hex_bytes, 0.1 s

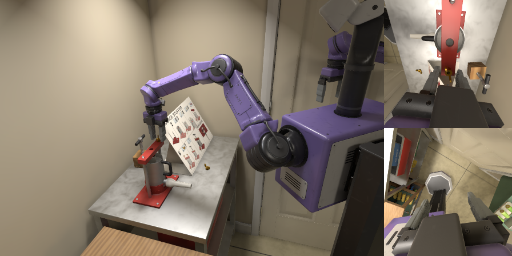R 554 344 939, 0 100 0, 94 0 34, 94. L -179 483 924, 0 100 -1, -89 0 45, 42. Base. Camera 722, -3 43 90, 100 6 0

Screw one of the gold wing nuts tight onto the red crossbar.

8008008008008008000008008008008008008008E5800800800
